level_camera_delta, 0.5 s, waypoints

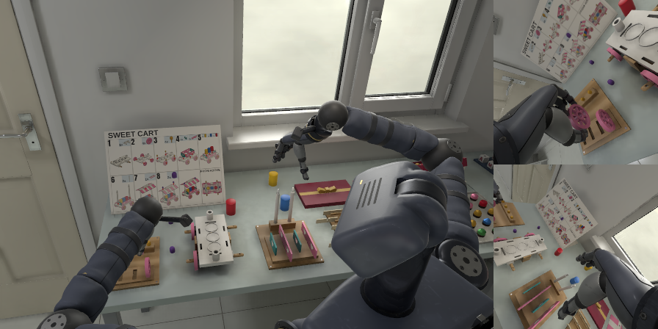R 139 555 884, 0 100 0, -64 0 77, 96, tips 15 -12 123, 21 106 124, 4 106 125, -13 107 122, -28 104 102. L -283 742 762, -29 96 -5, 19 0 -98, 34, tips 15 -13 124, 15 -79 125, 6 -44 68, -9 -40 61, -21 -40 55. Base. Camera 868, 1 53 85, 100 -2 0

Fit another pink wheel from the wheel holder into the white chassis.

R500500500t500500500 L606481564500500500486t501483498i502517498m500500495r499499496l500499497 B500500500
